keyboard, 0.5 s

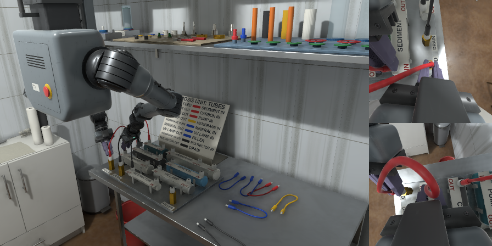R -341 662 1434, -42 82 39, 66 -1 75, 19. L -416 670 1376, 32 81 -49, -84 0 -55, 12. Base. Camera 1615, -1 35 94, 100 3 0

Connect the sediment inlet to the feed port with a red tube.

R> f1 x19 L> x12
